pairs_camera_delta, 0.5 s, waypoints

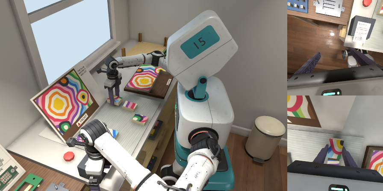R -181 23 1446, 0 79 61, 41 -55 72, 55. L -147 312 828, -1 79 61, 7 -61 79, 128. Base. Camera 1805, 1 -79 -61

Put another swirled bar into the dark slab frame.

R: position x=+53 y=-52 z=+23 rotation rx=+0.1 ry=-0.8 rz=-0.4 grip=-10 | L: position x=+0 y=+0 z=+0 | base forward=+0 left=+0 turn_left=+0.0
